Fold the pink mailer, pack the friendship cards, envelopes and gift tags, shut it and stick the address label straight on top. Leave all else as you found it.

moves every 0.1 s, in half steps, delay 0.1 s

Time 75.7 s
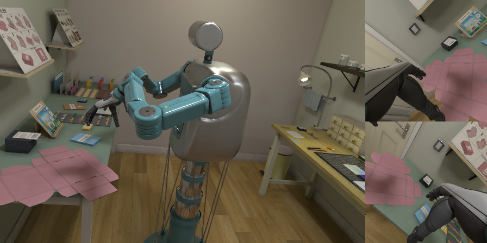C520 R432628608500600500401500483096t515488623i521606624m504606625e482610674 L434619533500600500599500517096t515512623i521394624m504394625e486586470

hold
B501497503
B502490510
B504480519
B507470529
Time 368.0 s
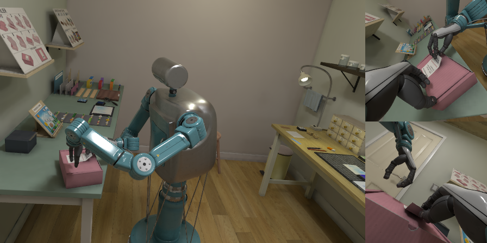C520 R414670557429557459443419486000t515540624i521549625m504552626e446683650 L410663520500600500549500413034t515478624i521429625m505429625e483643494

hold
hold
hold
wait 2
R503500500
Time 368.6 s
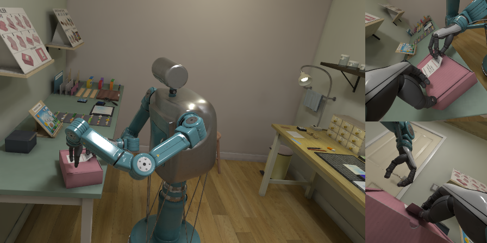C520 R414671557429557459443419485000t515540624i521549625m504552626e446684650 L410663520500600500549500413034t515478624i521429625m505429625e483643494

hold
hold
hold
Rt501516494m501495497 L482508529
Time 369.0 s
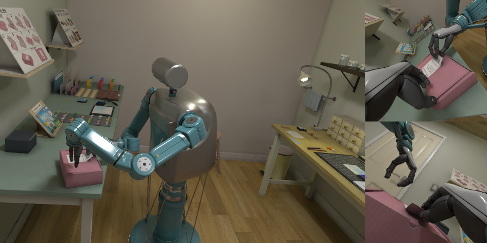C520 R414671557429557459443419485000t515540624i521549625m504552626e446684650 L410663521500600500549500413034t515478624i521429625m505429625e483643494

L463514560
L454516577
L453514576
L455516575
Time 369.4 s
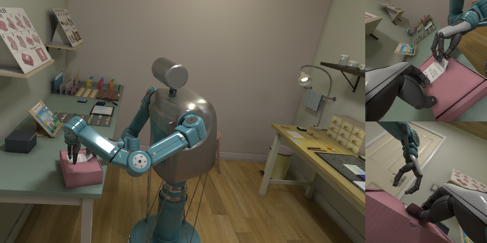C520 R414671557429557459443419485000t515540624i521549625m504552625e446684650 L404665531500600500549500413034t515478624i521429625m504429625e478643500

L458518572
L470522552
L482526529
L492530512
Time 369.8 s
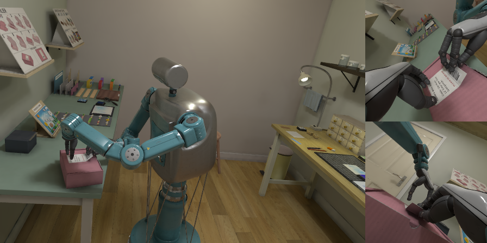C520 R414671557429557459443419486000t515540624i521549625m505552625e446684650 L396669545500600500549499413034t515478624i521429625m504429625e471642510

L498528504
L500516500
L502514499
Lt501499500
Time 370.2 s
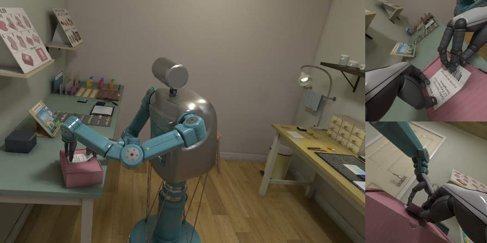C520 R414670557429557459443419486000t515540624i521549625m505552625e446684650 L395672547499600500549500413034t515478624i521430625m504429625e471643512

Rt502517494 L502512499t501498500
L502500499i500499501
L506490501i500498501
L523486513i500499500
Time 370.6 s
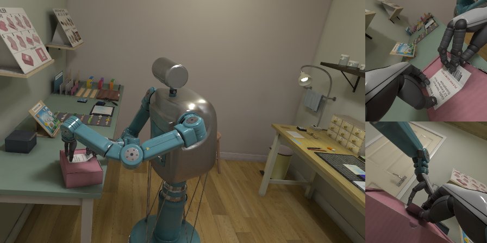C520 R414671557429557459443419485000t515540624i521549625m505552625e446684650 L395672547500600499549499413034t515478624i521429625m504429625e470643512

L537494521
L531514516i500501500
L512528506
L501524502t500501500
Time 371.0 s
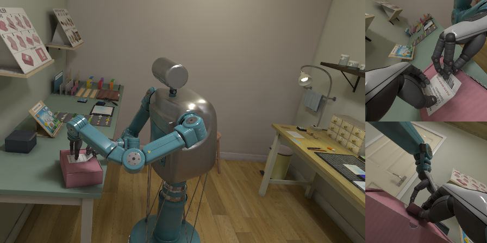C520 R414671557429557459443419485000t515540624i521549625m505552625e446684650 L400672550500600499549500413033t516477624i521429626m504429625e474647509

Li500499500
hold
L500518497
R498496501t502513495i499493497m500496498 Lt499500500
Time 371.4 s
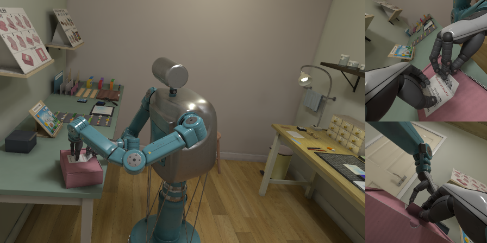C520 R414671557429558459443419485000t515540625i521549625m505552625e446684650 L400673550499600500549500413033t515478624i521430625m504429625e474648509

R496494498505500491500t501504498i500498499m500499499
R492490496511500481500t500499500i500501500m500501500e493496478 Li500498500
R491490495514500476500m500501500e490494472
R492490496514500476500t500498500i500502500m500502500e492494471 Lm499500501
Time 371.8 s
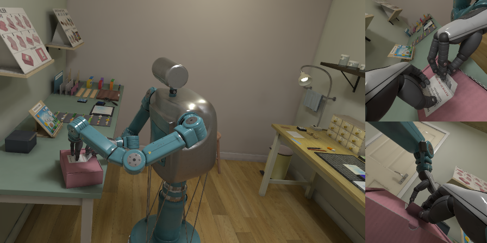C520 R413670557433563461438424483000t515539624i522550625m504553625e446683648 L400673550499600500549500413033t515478624i521430625m504429625e474648509

R495494497509500485500t500498500i500502501m500503500 Lt499499500
R499498498503500495500t500495500i500507501m500506500 Lt500494499i500503500m500501500
Rt500492499i500512500m500507500 Lt501489498i500507499m500503499
Rt500492499i500510500 Lt501486497i500508498m500504499
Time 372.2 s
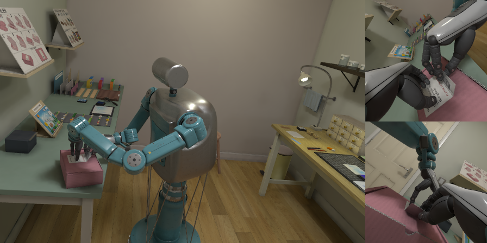C520 R413669557441573465430433478005t515535625i522554627m504556625e445683644 L401673550499600500548500413033t515478624i521429625m504429625e474648509

Rm500503500 Lt501490498
Rt501497499i500502499 Lt500498500i500504500m500501500
Rt501499500 Lt499505502i500499501m500499501
R504498502t501501500 Lt499507502i500497501
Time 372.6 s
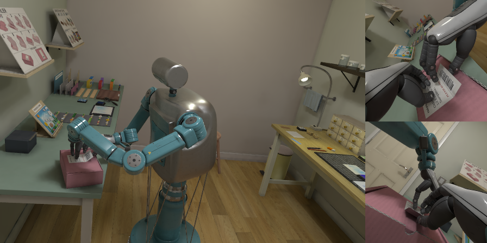C520 R412670557441573465429433478021t514527624i522563626m504561625e445683644 L400673551499600501548501412017t516465622i521435624m504432624e474648510

R507498502t501502500 Lt499508502i500496501m500498501
R507496502t501503500 Lt499508502
R508496504 Lt499508502i500496501
R510496503t501503500 Lt499508502
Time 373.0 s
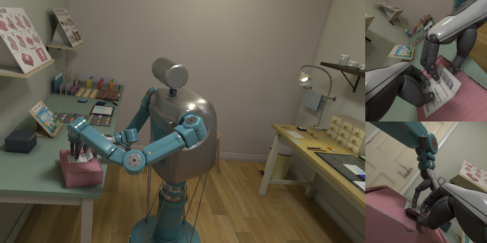C520 R413669557441573465430433478019t515527624i522562626m504562625e445683644 L400673550499600501548501413019t516467622i521434624m504431624e474648509

R510496503 Li500496501
R510496503 Lt499509502
R510496503t500502499
hold
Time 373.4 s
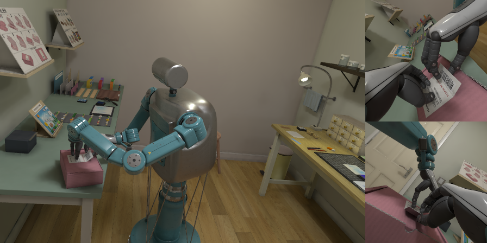C520 R414669558441573466430432478018t516529625i522562626m504562625e445683645 L400673550499600500548501412020t516468623i521434624m504431624e474648509

Li500496501
Rt499501500
Lm500499501
hold
R497502500
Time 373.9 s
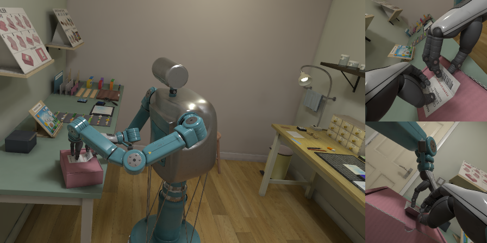C520 R415669558441573465430432478015t515531624i522562626m504562625e446683644 L401673550499600500549500413023t516470623i521433624m504430624e474648509

R496504498
hold
hold
hold
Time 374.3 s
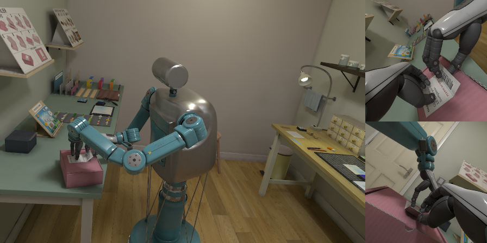C520 R415669558441573465430433478015t515532624i522562626m504562625e446683645 L401673550499600500549500413024t516471623i521433625m504430624e474648509

R501500502
R504498502
R505498503
R505500503
R505500503
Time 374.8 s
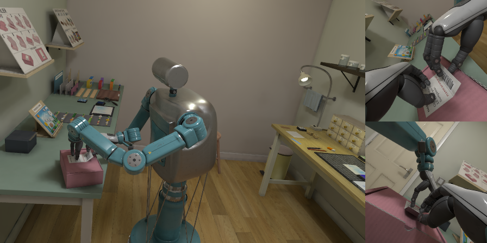C520 R416668558441573465430433478015t515532624i522562626m504562625e446683645 L401673550499600500548500413024t516471623i521433625m504430624e474648509

R505498503
R505498503
R504500502
R503500500
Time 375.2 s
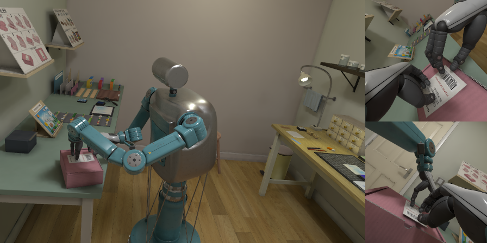C520 R417668559441573465430433478015t515532624i522562626m504562625e447684645 L401673550499600500548500413024t516471623i521433625m504430624e474648509

hold
hold
hold
R495480504
R489462512500500497500
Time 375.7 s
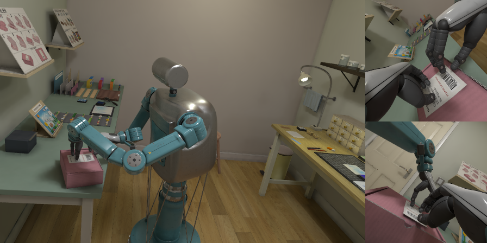C520 R418668559441573465430433478015t515532624i522562626m504562625e447684645 L401673550499600500548500413024t516471623i521433625m504430624e474648509

R468464531503500495500e472486510
R446478548505500493500e462484538
R435486560505500493500e461482557
R433488561504500492500e463480560
